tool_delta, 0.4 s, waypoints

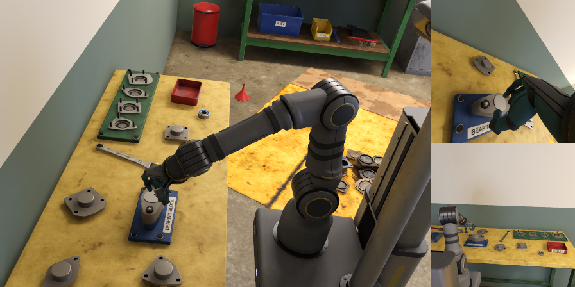R -68 724 771, -1 100 3, -67 -3 74, 18, tips 14 18 91, 14 60 91, 5 37 62. Base. Camera 836, 6 58 81, 99 -11 0

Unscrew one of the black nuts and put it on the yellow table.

R513500521499498578499t500500500i500498500m500500500 B500500500
